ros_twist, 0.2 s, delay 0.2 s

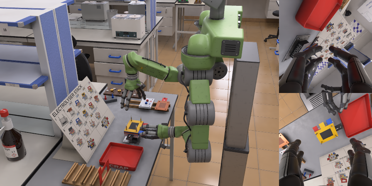R 448 -51 236, 0 0 -100, 42 91 0, 126, tips 18 -74 147, 18 74 147, -18 73 147, -18 -74 147. L 367 53 115, 98 -1 -17, 15 61 78, 17, tips 19 16 146, 18 -16 147, -18 -15 147, -18 15 147. Base. Camera -21 1324 1076, 26 -84 -48, -96 -28 -4

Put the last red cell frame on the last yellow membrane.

right_twist: {linear: {x: 0.000, y: 0.000, z: 0.000}, angular: {x: 0.00, y: 0.00, z: 0.00}}
right_gripper: {position: 0.126}
right_thumb: {thumb_x: 0.000, thumb_y: 0.000, thumb_z: 0.000}
right_index: {index_x: 0.000, index_y: 0.000, index_z: 0.000}
right_middle: {middle_x: 0.000, middle_y: 0.000, middle_z: 0.000}
right_ring: {ring_x: 0.000, ring_y: 0.000, ring_z: 0.000}
left_twist: {linear: {x: 0.078, y: 0.177, z: 0.047}, angular: {x: -0.75, y: 0.07, z: 1.03}}
left_gripper: {position: 0.016}
left_thumb: {thumb_x: 0.000, thumb_y: 0.000, thumb_z: 0.000}
left_index: {index_x: 0.000, index_y: 0.000, index_z: 0.000}
left_middle: {middle_x: 0.000, middle_y: 0.000, middle_z: 0.000}
left_ring: {ring_x: 0.000, ring_y: 0.000, ring_z: 0.000}
cmd_vel: {linear: {x: 0.000, y: 0.000}, angular: {z: 0.00}}
